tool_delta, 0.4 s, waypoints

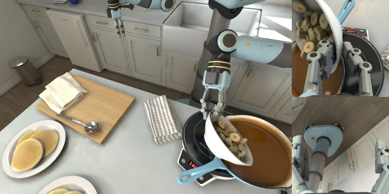R -196 494 957, 0 100 0, -31 0 95, 104. L 167 448 289, -19 69 -70, -75 35 56, 8. Camera 680, -6 75 65, 100 7 0

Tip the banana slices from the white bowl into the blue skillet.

R500501500500500500500 L504480500504513478492
